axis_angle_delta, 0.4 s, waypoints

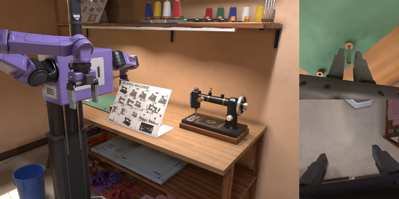R 367 -210 1154, 0 0 -100, 0 100 0, 94. L -316 688 885, 0 0 -100, -50 87 0, 22. Base. Camera 1143 -769 1445, -60 74 -29, 78 63 1

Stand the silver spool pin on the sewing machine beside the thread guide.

right position: 0.0 -0.1 -0.1
left position: 0.1 0.0 -0.1; rotation: 0.11 0.20 -0.97 0.5
base: 0.0 0.0 0.0
